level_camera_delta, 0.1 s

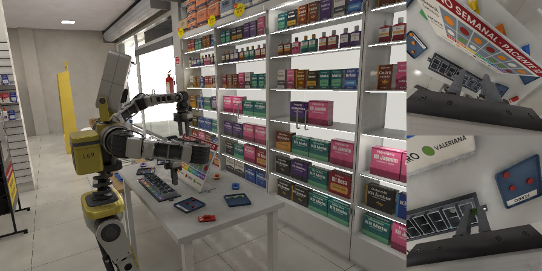R -170 509 1322, 0 100 0, 45 0 -89, 15. L -124 307 1538, 0 100 0, 76 0 -65, 40. Base. Camera 589, -1 20 98, 100 5 0

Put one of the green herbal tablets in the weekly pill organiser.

R447510530500496500498 L500500500 B500500500
